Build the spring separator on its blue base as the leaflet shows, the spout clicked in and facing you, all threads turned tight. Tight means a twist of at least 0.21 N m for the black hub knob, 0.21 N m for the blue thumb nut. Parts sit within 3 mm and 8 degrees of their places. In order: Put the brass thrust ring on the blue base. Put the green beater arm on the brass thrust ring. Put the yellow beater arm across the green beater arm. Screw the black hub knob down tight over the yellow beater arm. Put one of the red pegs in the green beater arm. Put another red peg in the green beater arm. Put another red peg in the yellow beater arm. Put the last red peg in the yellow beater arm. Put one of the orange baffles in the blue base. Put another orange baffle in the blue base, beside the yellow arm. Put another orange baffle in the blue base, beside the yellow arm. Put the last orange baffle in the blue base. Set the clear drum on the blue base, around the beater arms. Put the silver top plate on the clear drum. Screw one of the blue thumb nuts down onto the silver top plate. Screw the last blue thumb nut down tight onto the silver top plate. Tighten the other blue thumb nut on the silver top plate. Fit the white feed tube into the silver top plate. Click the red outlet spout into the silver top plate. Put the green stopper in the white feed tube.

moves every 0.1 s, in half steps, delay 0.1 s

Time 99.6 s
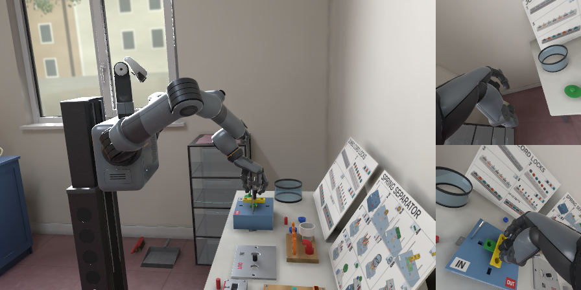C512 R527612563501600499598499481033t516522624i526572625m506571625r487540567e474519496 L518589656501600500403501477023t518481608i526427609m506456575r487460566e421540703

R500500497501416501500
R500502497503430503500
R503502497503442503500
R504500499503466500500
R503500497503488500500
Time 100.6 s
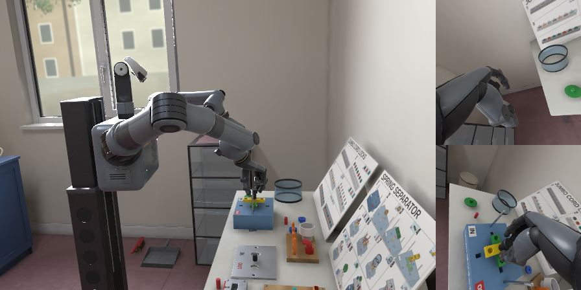C512 R527612562501600500581499559032t516523624i526571625m506570625r487540567e466527479 L518589656501600500403501477023t518481608i526427609m506456575r487460566e421540703

R499500501500506500500t500505500i499494500m500494500
R500500500500506500500t500499500i499494500m500494500
R500500500501510501500t500501499i500498499m500498499
R497502500499532501500t501508498i500497499m500496498r500500499
R497502500499556501500t502515496i500495498m500494497r500500497
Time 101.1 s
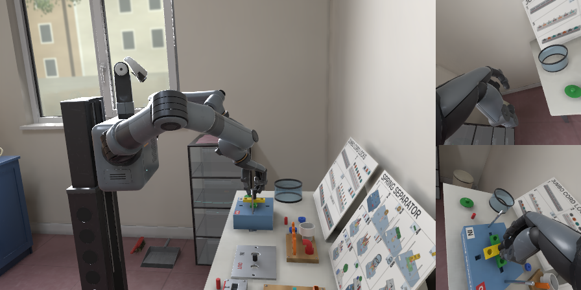C512 R527612562501600501585498553023t517525624i525564625m506564626r487540567e466526480 L518589656501600500403501477023t518481608i526427609m506456575r487460566e421540703

R500500500499570499500t502517496i499492498m500492497
R501500501499584499500r500500497
R501498501499598499500m500491497r500500497
R501500501499604499500r500500497
R501500501499606499500r500500497
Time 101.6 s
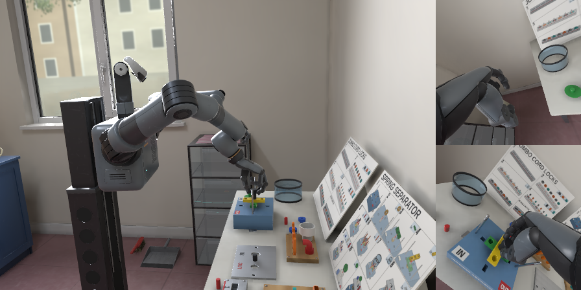C512 R527612562500600501599500486020t516528623i525565625m506564625r487540563e473520494 L518589656501600501403501477023t518481608i526427609m506456575r487460566e421540703

R501500501499606499500e537512589
R501500499497606500500r500501497
R501500499497604500500
R501500499497604500500
R501500499500606500500m500492496r500501499
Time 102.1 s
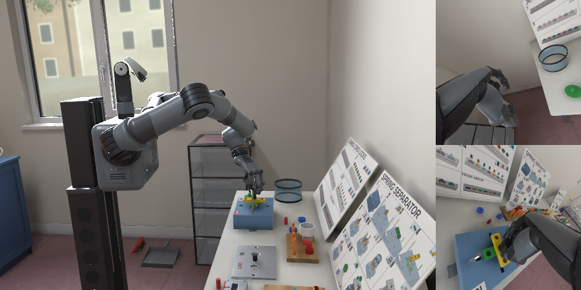C512 R528612562501600499542499409020t516528623i525564625m506564625r487541558e482525515 L518589657501600500403501477023t518481608i526427609m506456575r487460566e421539703

R501500499500606500500
R500500500500604500500
R499500499500604500500t503516496r500501499e513544515
R499500499500604500500
R499500499500604500500e510538490
